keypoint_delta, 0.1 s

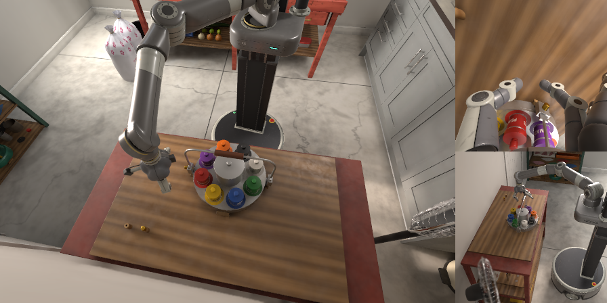R -251 746 310, -1 100 -1, -31 0 95, 31, tips 0 -28 176, 30 125 157, 0 26 178, -30 124 157. Base. Camera 834, -1 87 50, 100 2 0

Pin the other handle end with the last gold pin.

R505500488479498494472498481t500500500i500500500m500500500r500500500 B500500500
